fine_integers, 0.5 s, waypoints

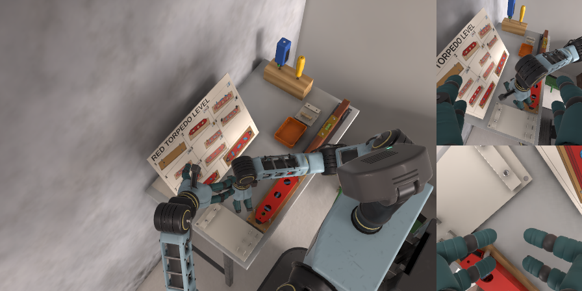R 408 -22 865, 4 5 -100, 76 -65 -1, 27, tips 19 -20 110, 19 23 110, -19 23 110, -19 -23 110. L 435 83 1181, 17 -76 -63, -96 -28 9, 112, tips 19 66 131, 19 -66 131, -19 -66 131, -19 66 131. Base. Camera 114 412 2204, 31 -37 -88, -80 -60 -3
40760,-2175,86498,-28216,-12986,-880,2660,1856,-2017,10963,1857,2263,10989,-1857,2283,10996,-1857,-2326,10989,43502,8318,118072,19615,-14051,8518,11170,1857,6612,13103,1857,-6616,13100,-1857,-6616,13100,-1857,6616,13100,0,0,0

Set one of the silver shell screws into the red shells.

46104,3435,85105,-30328,-6854,-1680,1480,1856,-1563,10902,1857,1649,10914,-1857,1679,10921,-1857,-1687,10921,43500,8334,118072,19608,-14050,8512,11170,1857,6612,13103,1857,-6616,13100,-1857,-6616,13100,-1857,6616,13100,-8,22,1
